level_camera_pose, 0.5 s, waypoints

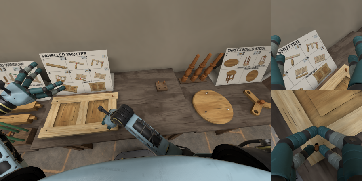R -155 584 197, -48 85 21, 41 1 91, 0, tips 19 -5 131, 19 9 131, -19 10 132, -19 -12 132. L -352 316 280, 52 7 85, 82 25 -52, 112, tips 19 66 131, 19 -66 131, -19 -66 131, -19 66 131. Base. Camera 677, 0 83 56, 100 0 0
R461646299452585521541501591000t500500500i500500500m500500500r500500500 L412579320552507585582525448112t500500500i500500500m500500500r500500500 B500500500

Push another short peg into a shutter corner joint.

R461648299451585521541502591000t500502499i500497499m500493498r500507498
